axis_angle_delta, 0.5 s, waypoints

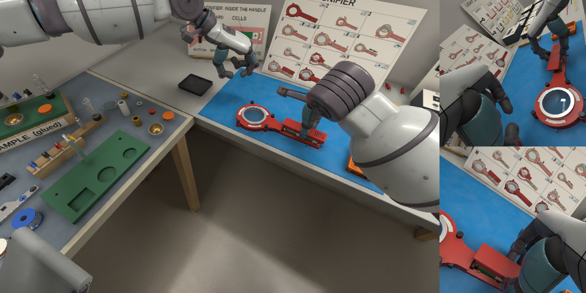R 694 -10 42, 2 -1 -100, 100 -8 2, 29, tips 21 32 153, 30 82 155, 5 82 155. L 738 247 111, 8 -9 -99, -52 85 -12, 8, tips 24 -38 133, 26 -78 135, 8 -54 93. Base. Camera 208 34 500, 53 27 -80, 46 -89 0

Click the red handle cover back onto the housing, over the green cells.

right position: -0.8 0.2 -1.1; rotation: -0.03 0.42 0.91 2.8; gripper: 1.5; thumb: 0.1 1.1 -0.2; index: 0.0 -0.7 -0.2; middle: 0.0 -0.3 -0.2
left position: 0.0 0.0 0.0; gripper: 0.7; thumb: 0.0 0.0 0.0; index: 0.0 0.0 0.0; middle: 0.1 0.0 -0.1
base: 0.0 0.0 0.0
